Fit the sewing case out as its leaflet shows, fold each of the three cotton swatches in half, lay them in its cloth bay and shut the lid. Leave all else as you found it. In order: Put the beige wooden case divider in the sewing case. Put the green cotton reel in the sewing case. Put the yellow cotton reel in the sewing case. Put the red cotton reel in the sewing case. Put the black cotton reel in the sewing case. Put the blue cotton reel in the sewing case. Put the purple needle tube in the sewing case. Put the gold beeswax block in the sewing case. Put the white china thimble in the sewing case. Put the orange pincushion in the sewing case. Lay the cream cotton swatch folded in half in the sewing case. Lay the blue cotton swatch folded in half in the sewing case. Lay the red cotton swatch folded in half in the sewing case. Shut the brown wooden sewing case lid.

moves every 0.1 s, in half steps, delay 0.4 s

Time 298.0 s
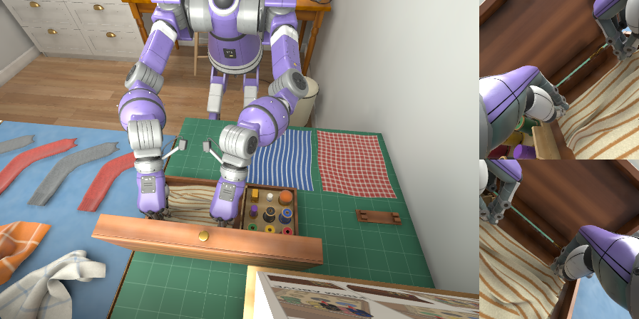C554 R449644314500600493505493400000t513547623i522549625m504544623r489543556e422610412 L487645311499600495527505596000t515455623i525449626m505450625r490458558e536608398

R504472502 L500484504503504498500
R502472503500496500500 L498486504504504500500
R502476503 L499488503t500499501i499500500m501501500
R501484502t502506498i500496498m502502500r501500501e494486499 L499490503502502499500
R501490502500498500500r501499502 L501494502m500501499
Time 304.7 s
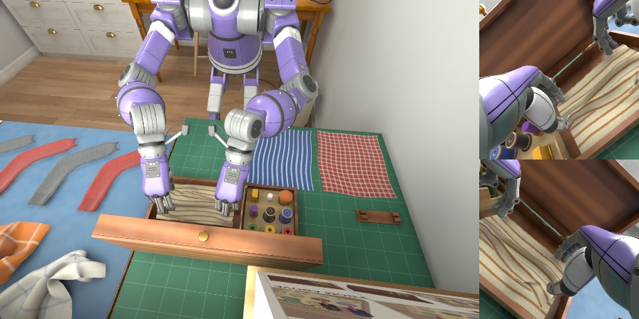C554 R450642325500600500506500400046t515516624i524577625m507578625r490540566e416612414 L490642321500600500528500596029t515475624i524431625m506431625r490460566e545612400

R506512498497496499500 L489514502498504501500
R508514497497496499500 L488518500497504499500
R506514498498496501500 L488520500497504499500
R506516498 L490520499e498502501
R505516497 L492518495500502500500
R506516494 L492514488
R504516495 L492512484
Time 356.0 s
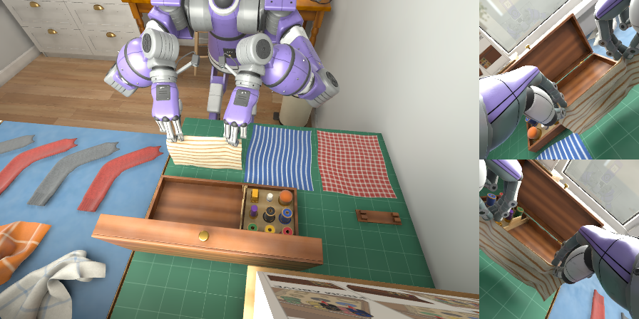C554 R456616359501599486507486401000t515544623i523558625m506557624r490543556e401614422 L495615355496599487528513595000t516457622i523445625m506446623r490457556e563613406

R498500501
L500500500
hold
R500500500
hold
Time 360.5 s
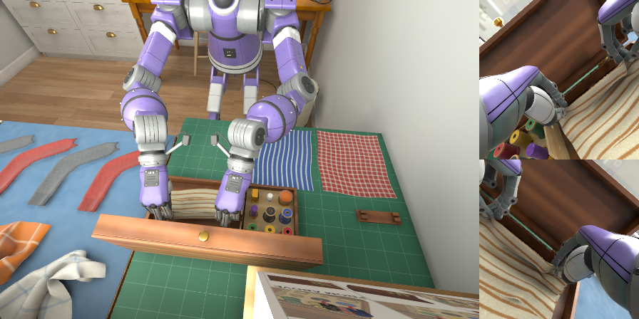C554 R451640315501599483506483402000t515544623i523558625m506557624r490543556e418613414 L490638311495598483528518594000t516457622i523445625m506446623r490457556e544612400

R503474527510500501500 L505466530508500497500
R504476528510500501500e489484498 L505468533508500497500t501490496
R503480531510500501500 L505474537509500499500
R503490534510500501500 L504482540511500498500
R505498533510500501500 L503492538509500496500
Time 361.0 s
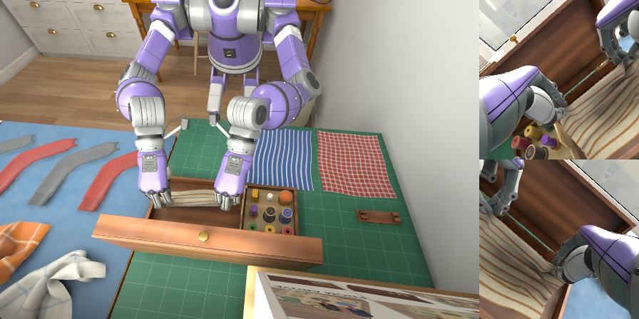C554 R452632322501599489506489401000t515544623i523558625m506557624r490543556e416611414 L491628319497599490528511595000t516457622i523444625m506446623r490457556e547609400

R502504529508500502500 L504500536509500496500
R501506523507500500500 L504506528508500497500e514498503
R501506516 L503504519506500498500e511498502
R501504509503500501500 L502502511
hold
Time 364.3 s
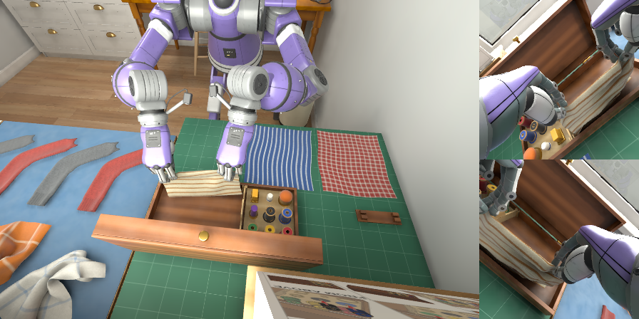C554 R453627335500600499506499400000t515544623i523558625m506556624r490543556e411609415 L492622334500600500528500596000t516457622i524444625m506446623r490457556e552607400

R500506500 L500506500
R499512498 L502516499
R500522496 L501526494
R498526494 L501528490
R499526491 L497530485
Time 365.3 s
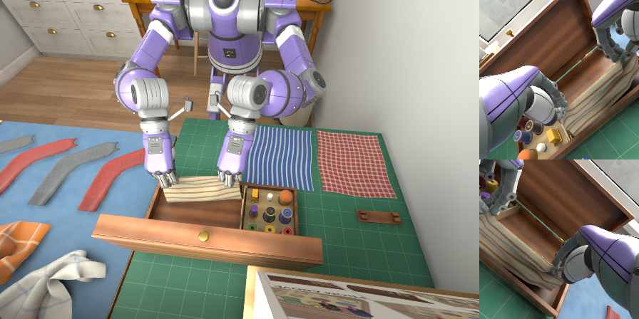C554 R453632334500600500506500400000t515544623i523558625m506556624r490543556e412612416 L492629331500600500528500596000t516457622i524444625m506446623r490457556e551610401

R497520481503500501500 L496522476502500499500
R498520482503500501500 L498524478502500499500
R499520479503500501500 L498524478502500499500
R499518479503500501500 L499524477502500499500
R499520479503500501500 L498524475502500499500
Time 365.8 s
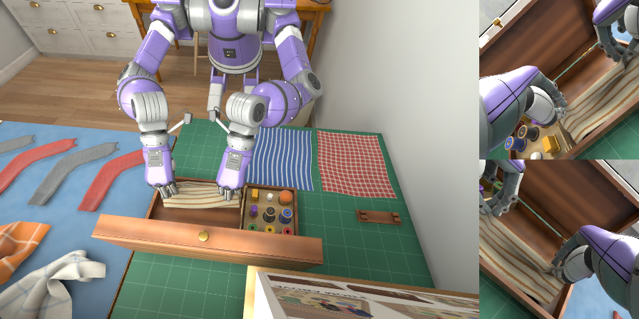C554 R452638329500600502506502400000t515544623i523558625m506556624r490543556e416611414 L491635325500600502528498596000t516457622i524445625m506446623r490457556e546610400

R497520481503500501500 L496524476502500499500
R497520481503500501500 L498524478502500499500
R497518481503500501500 L498522478502500499500
R499518479503500501500 L498522478
R499516484504500500500 L497518481503500501500
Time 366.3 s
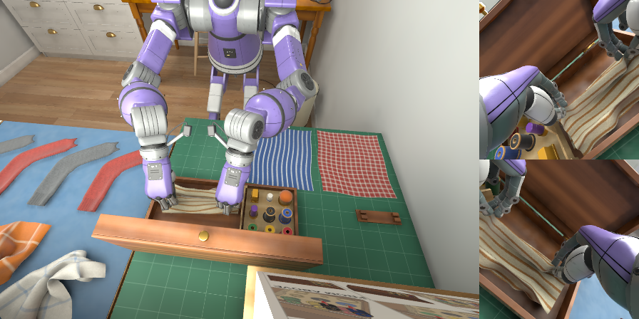C554 R452643324500600506506506400000t515544623i523558625m506556624r490543556e422609412 L491642319501600505528495596000t516457622i524445625m506446623r490457556e540609399

R500512488 L499514484
R499508491503500501500 L500510488502500499500
Rm500494498
L501502497
hold
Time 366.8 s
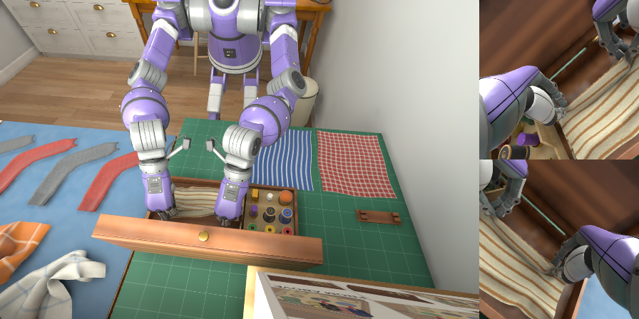C554 R452648319500600509506509401000t515544623i523558625m506556624r490543556e428605410 L490647314502600508528492596000t516457622i524445624m506446623r490457556e532606398

hold
hold
hold
R498502497 L500500496
R498502494497500499500 L499500491498500501500
R499500491 L498498489496500500500
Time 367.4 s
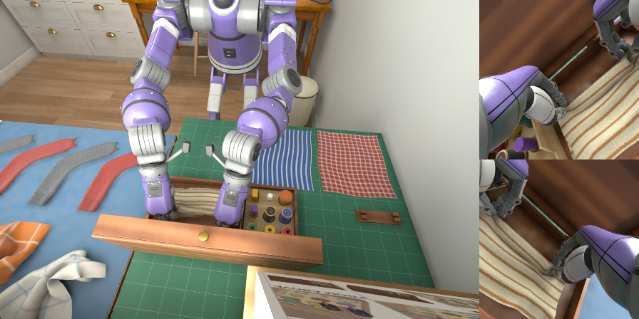C554 R452648318500599510506510401000t515544623i523558625m506556624r490543556e430604409 L490648313502600508528492596000t516457622i524445624m506446623r490457556e531605398

R499500491497500499500 L499500487496500500500
R499498491497500499500 L499500484496500500500
R499500491496500500500 L499500484496500500500
R499500491 L499500487496500500500
L499500491
L500500496498500501500
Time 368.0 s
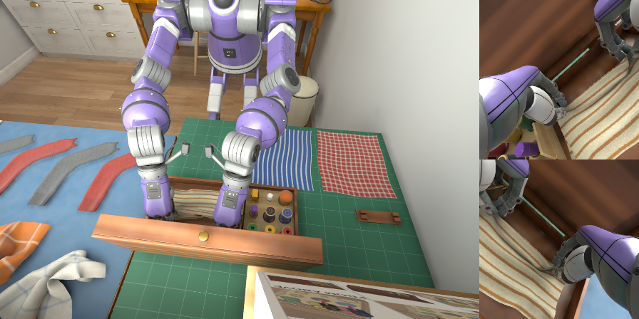C554 R451648317500600508506508401000t515544623i523558625m506556624r490543556e431603409 L490648310502600506528494596000t516457622i524445624m506446623r490457556e528603398

hold
hold
hold
R500490500497504499500 L502490503500496500500
R498478501497506499500 L503480508500494500500
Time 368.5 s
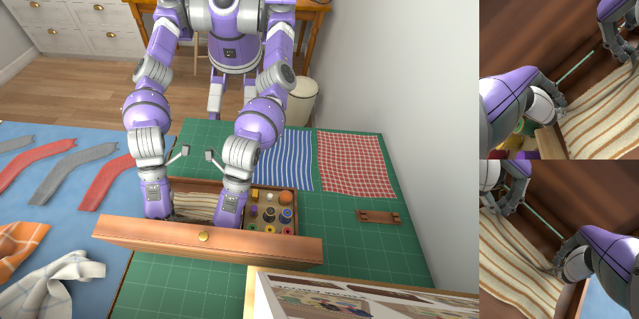C554 R451648315500600507506507400000t515544623i523558625m506556624r490543556e432603409 L489648308501600503528497596000t516457622i524445624m506446623r490457556e526601398

R499466503496508500500 L501468513500492500500
R500458504496510500500 L504462517500490500500
R500456507 L503458519
R501456509 L502458522
R501458516 L502460522e527492497
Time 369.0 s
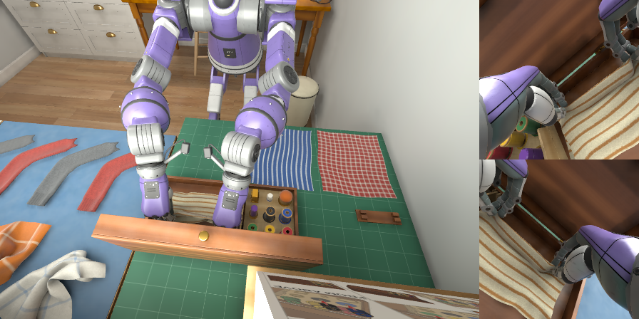C554 R451644315500600505503505400000t515544623i523558625m506556624r490543556e430603409 L489644309501600503525497597000t516457622i524445624m506446623r490457556e529602397

R501460523e470496505 L504460524
R504464528e469500508 L505462526
R502464529500500500500e473500506 L503460527
R502466529e477500505 L503462527
R502466529 L504464528
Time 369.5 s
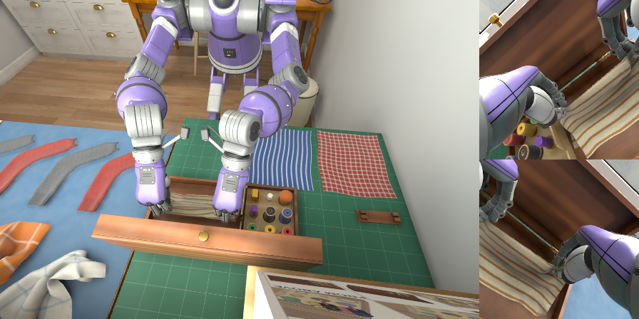C554 R451633319500600503500503400000t515544623i523558625m506556624r490543556e425602409 L490634315501600503522497598000t516457622i524445624m506446623r490457556e537602397

R503466531 L503466531
R505468533 L505468533
R504470536 L504470536
R504474536 L505472537
R503478534 L506476534
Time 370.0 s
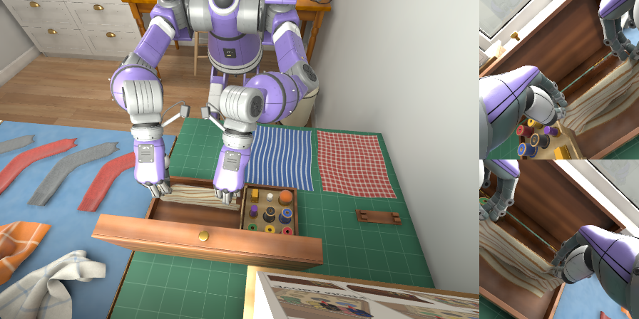C554 R452624327500600503499503400000t515544623i523558625m506556624r490543556e418602411 L491624322501600503522497598000t516457622i524445624m506446623r490457556e543602397

R503482531 L503482531
R503486527 L503486527
R502490518 L503490519
R501496509
hold
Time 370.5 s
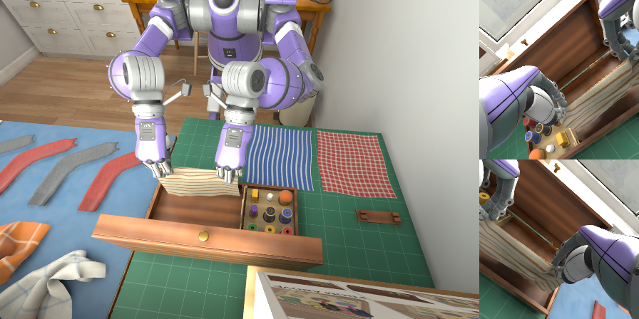C554 R453617336500600503500503400000t515544623i523558625m506556624r490543556e414603413 L492617331501600503522497598000t516457622i524445624m506446623r490457556e548602398

L500500500
hold
hold
hold
hold
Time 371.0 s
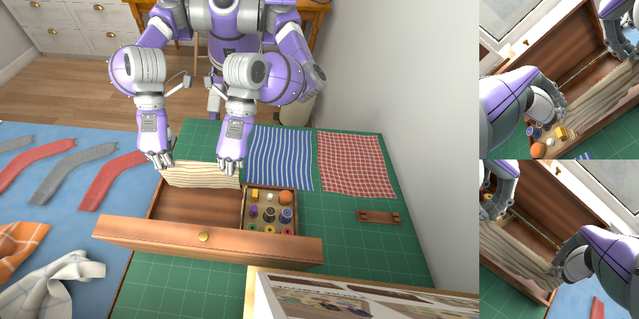C554 R454616338500600503500503400000t515544623i523558625m506556624r490543556e413603413 L492616334501600503522497598000t516457622i524445624m506446623r490457556e549602398

L500500500500498500500
hold
hold
hold
hold
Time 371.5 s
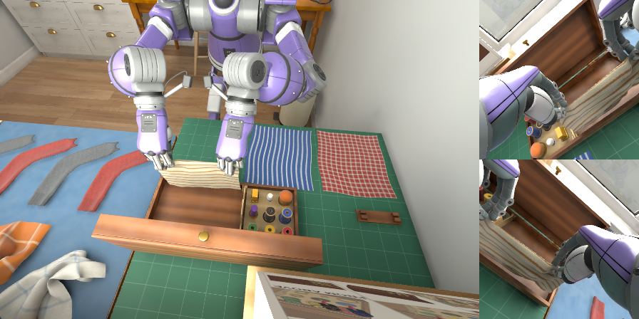C554 R454616338500600503500503400000t515544623i523558625m506556624r490543556e413603413 L492616334501600503521497598000t516457622i524445624m506446623r490457556e549602398

hold
hold
hold
hold
hold
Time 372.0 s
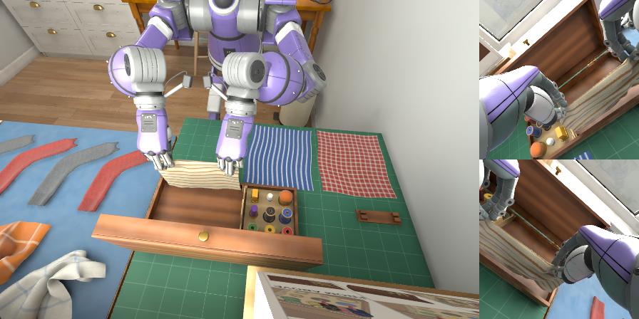C554 R454616338500600503500503400000t515544623i523558625m506556624r490543556e413603413 L492616334501600503521497598000t516457622i524445624m506446623r490457556e549602398

hold
R500502504 L500502504
R501506509 L501506509
R500512512 L502510511
R501516509 L503512508
R500520504 L501516502
R499522498 L500518496
R497520492 L499518491
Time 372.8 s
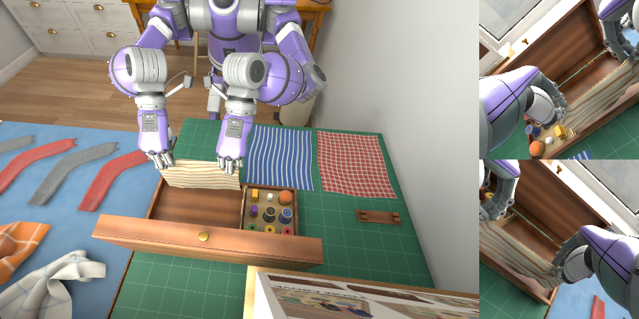C554 R454617340500600503500503400000t515544623i523558625m506556624r490543556e412604414 L492617335501600503521497598000t516457622i524445624m506446623r490457556e550603399

R497518488 L500516488
R500518486 L499514487
R499518484 L497514485
R497514485 L497512485
R497512485 L499510487
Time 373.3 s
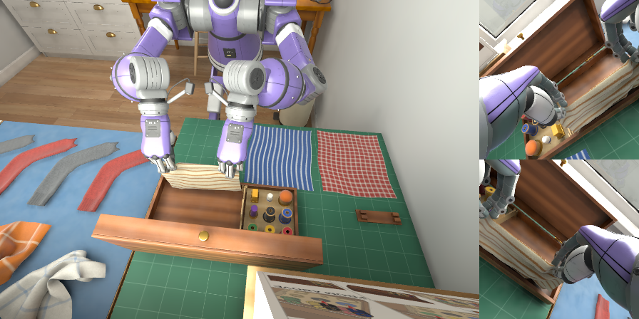C554 R454622339500600503500503400000t515544623i523558625m506556624r490543556e412607414 L492621334501600503521497598000t516457622i524445625m506446623r490457556e550606399

R498508489 L501506490
R499504491 L499504491
hold
hold
hold
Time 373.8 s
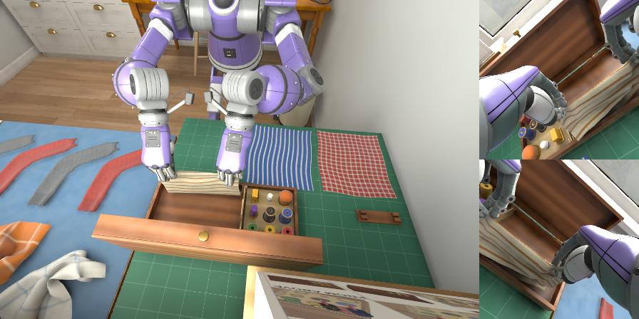C554 R453626335500600503500503400000t515544623i523558625m506556624r490543556e414608414 L492624331501600503521497598000t516457622i524445625m506446623r490457556e548606399

hold
hold
hold
hold
hold
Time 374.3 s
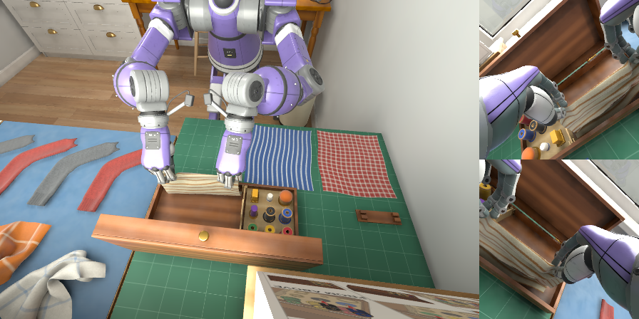C554 R453626335500600503500503400000t515544623i523558625m506556624r490543556e414607414 L492624330501600503521497598000t516457622i524445624m506446623r490457556e548606399

hold
hold
hold
hold
R500502504 L500500504
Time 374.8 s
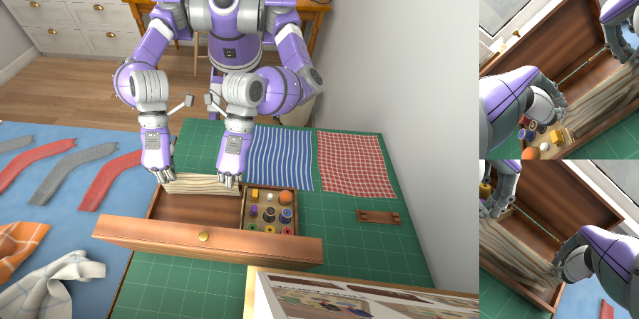C554 R453626335500600503500503400000t515544623i523558625m506556624r490543556e414608414 L492624330501600503521497598000t516457622i524445624m506446623r490457556e548606399

R501502509 L502502511
R500506514 L503504515
R501508516 L503508515
R501516509 L501514509
R500520500e495504503 L501518502
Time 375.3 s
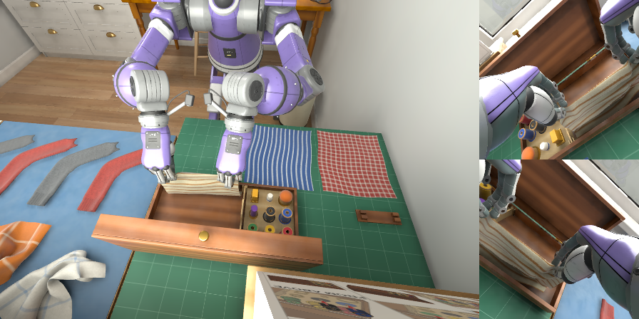C554 R453627335500600503500503400000t515544623i523558625m506556624r490543556e413608414 L492624331501600503521497598000t516457622i524445624m506446623r490457556e548606399

R498518489 L500516493
R496512483 L499512484
R499510479497500499500 L498510482498500501500
R499508479 L500508481
R497508481497500499500 L498508482496502500500
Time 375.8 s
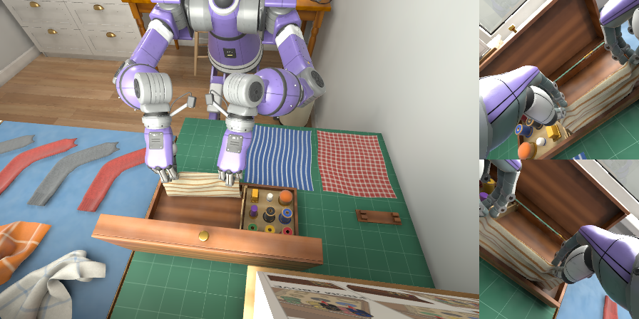C554 R453630337500600503500503400000t515544623i523558625m506556624r490543556e412610415 L492628333501600503521497598000t516457622i524445625m506446623r490457556e549609400

R496510479496500500500 L497508481
R497512481 L498510482
R497512481497500499500 L500510481498500501500
R498510482497500499500 L499510484497498502500
R499508484496500500500 L499508487496498500500
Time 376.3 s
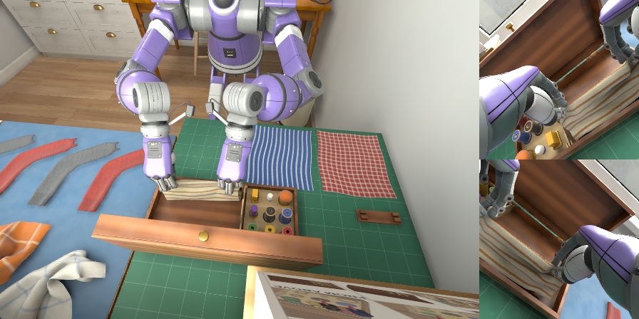C554 R453633331500600501500501400000t515544623i523558625m506556624r490543556e414610415 L492630328500600501522499598000t516457622i524445625m506446623r490457556e547609400

R499506487 L500508488
R497506492 L499506491
L500502496498502501500
R499502498
hold
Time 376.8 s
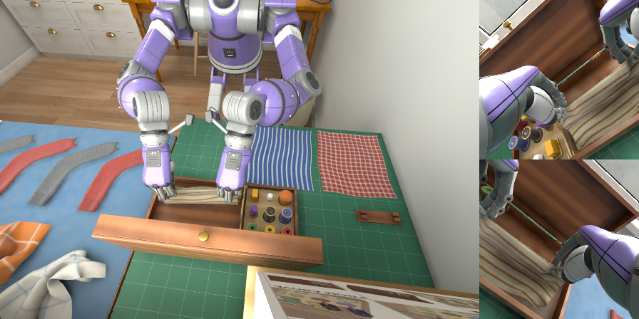C554 R452635327500600498500498400000t515544623i523558625m506556624r490543556e416610414 L491632324500600499521501598000t516457622i524445625m506446623r490457556e546609400

R500500500
R500500500 L500502500
R500502496 L500504496
R499506491 L498508489
R499510487497500499500 L498512482498500501500
R498514482 L499516479
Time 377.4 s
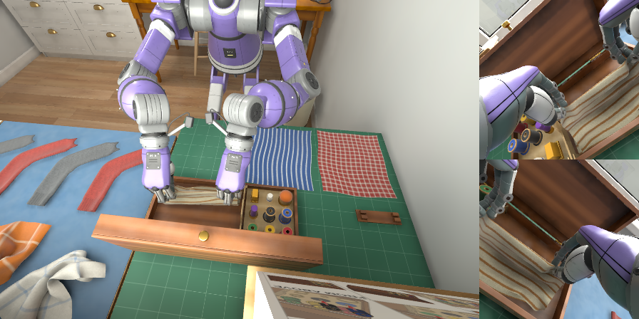C554 R452636326500600498500498400000t515544623i523558625m506556624r490543556e416610414 L491633323499600498522502598000t516457622i524445625m506446623r490457556e546609400

R497516481 L499518479497498499500
R497514481498500501500 L498518478
R496514483 L498518478
R498516482 L499520479
R498518482 L499520479
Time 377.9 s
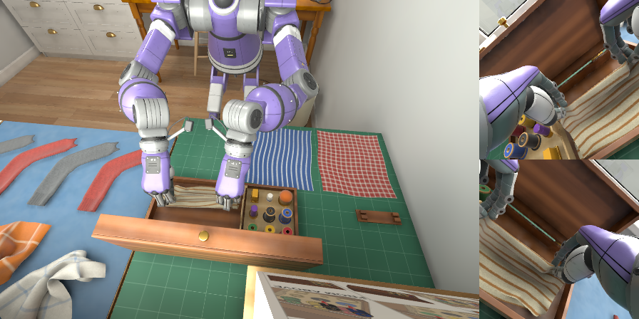C554 R452638323500600497500497400000t515544623i523558625m506556624r490543556e419610413 L491636319499600498522503598000t516457622i524445624m506446623r490457556e543609399

R498516482 L499520479
R497516485 L499520479
R497518485 L497520481
R497518485 L499520484
R499516487 L499520487
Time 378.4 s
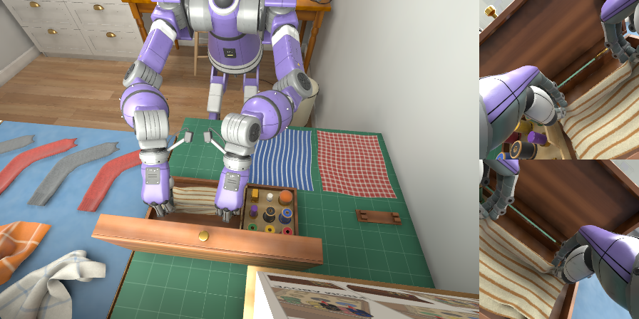C554 R451642318500600497500497400000t515544623i523558625m506556624r490543556e423609412 L490641314499600497521503598000t516457622i524445624m506446623r490457556e538608399

R499512491 L500516488
R498508494 L499510491
hold
hold
hold
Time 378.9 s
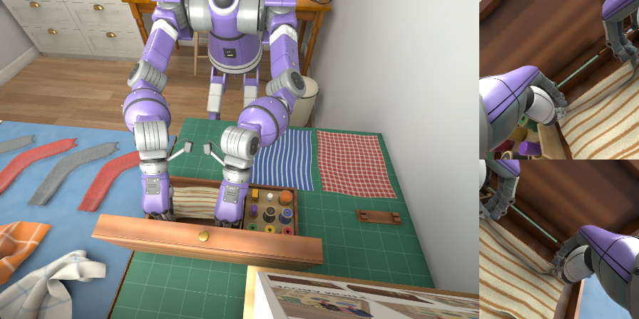C554 R451647314500600497500497400000t515544623i523558625m506556624r490543556e427608411 L490646309499600497521503598000t516457622i524445624m506446623r490457556e533607398

R500504500497500499500 L500504500498500501500
R500508500496500500500 L500508500497500502500
R500510500496500500500 L501510502496500500500
R499508498496500500500 L501508502496502500500
hold
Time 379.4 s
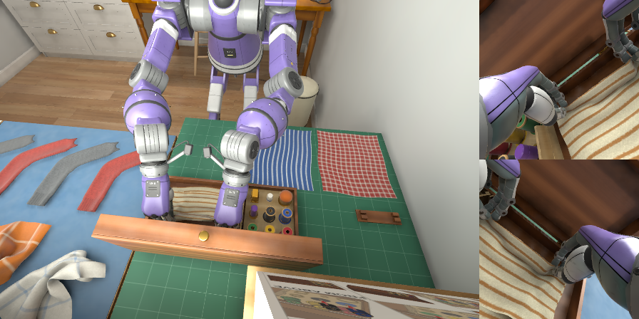C554 R451647314500600496500496400000t515544623i523558625m506556624r490543556e427608411 L489647308499600496521504598000t516457622i524445624m506446623r490457556e533607399

R500502500 L500502500498500501500
hold
hold
hold
hold
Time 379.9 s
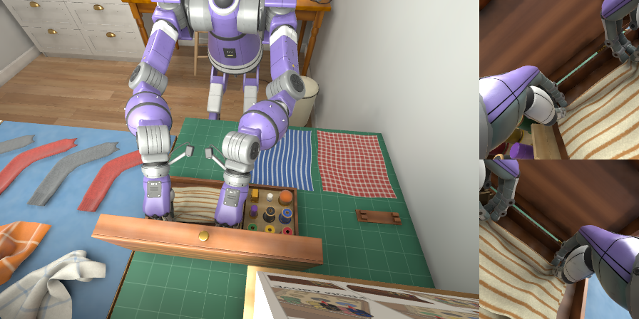C554 R451649313500600493500493400000t515544623i523558625m506556624r490543556e426610411 L489649308498600493522507597000t516457622i524445624m506446623r490457556e534610399

hold
L502502499
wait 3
Rt501510496i499495498m500496498r500500501 Lt500492497i499505498m500503499r500500501
Rt500499499i500501499m500502499r500499504 Lt500502500i499498500m500496501r500501504
Rt500487501i500507500m500509500r500497507 Lt499513502i500491501m500489502r500501505
Rt500482502i500509501m500511501r500499506 Lt499517502i500489501m500487502r500503507
Ri500508501r500499506 Li500490501r500502507
Rr500500504 Li500495500m500496500r500501505
hold
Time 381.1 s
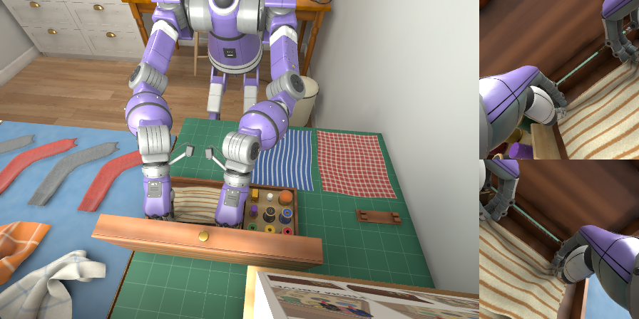C554 R451649313500600493500493400002t515542622i523559624m506559624r490541559e426610411 L490649308498600493521507597002t516459622i523442625m506442624r490458559e535610399

hold
hold
hold
hold
hold
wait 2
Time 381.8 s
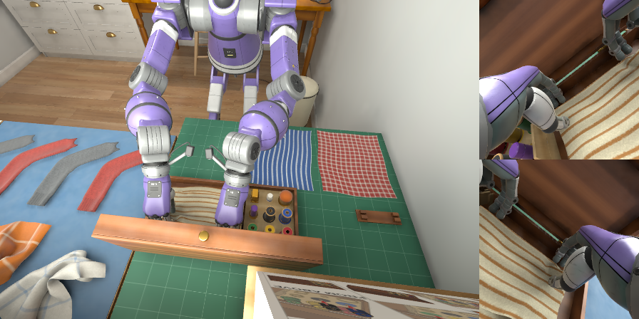C554 R451649313500600493500493400026t515526625i523567625m506567625r490541566e426610412 L490649308498600493521507597026t515474624i524432625m506433625r490460566e535610399

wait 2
R499490498 L501488497
R500478496 L500476496
R501462497 L499462498e505476492
R500454500 L499456503
R500450504 L503450508
R500452512 L501452513
R503456519 L501456521
R502460525e473494506 L502458525
R503466527500498500500 L504466528500502500500
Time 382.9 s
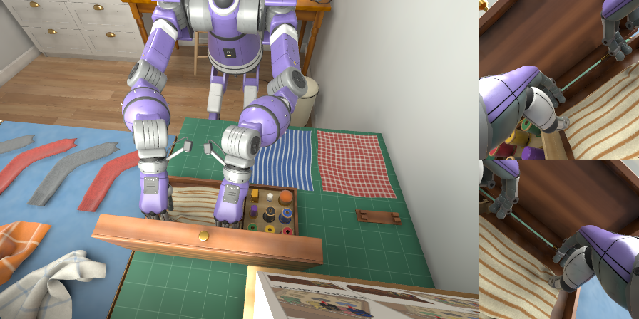C554 R451641313500600493500493400026t515526625i523567625m506567625r490541566e425606410 L490641308498600493521507597026t515474624i524432625m506433625r490460566e536606398

R503472527 L504472528
R504480524502498499500 L502482525502502499500
R502486518 L502488518
R499494510 L502494511
hold
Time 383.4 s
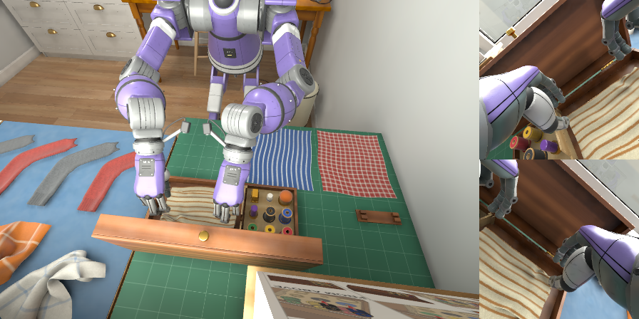C554 R451630319500600492500492400026t515526625i523567625m506567625r490541566e419605412 L490630314498600492522508597026t515474624i524432625m506433625r490460566e542605398

L500500500
hold
hold
hold
hold
